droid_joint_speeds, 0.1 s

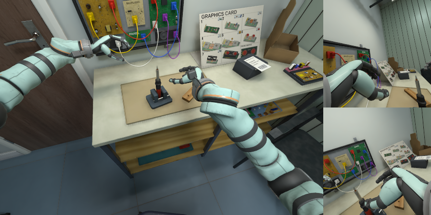R joints 51 23 -29 117 28 -84 134, 596 -4 198, 46 79 -41, 87 -50 0, 32, tips 13 8 105, 12 70 105, 5 36 62. L joints 76 59 -55 57 -33 57 117, 699 202 213, 0 -82 -57, -77 36 -52, 40, tips 13 -13 105, 18 -65 106, 3 -65 106. Torso joints 144. Camera 215 9 514, 60 7 -79, 9 -100 -2

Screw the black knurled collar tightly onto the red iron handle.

done
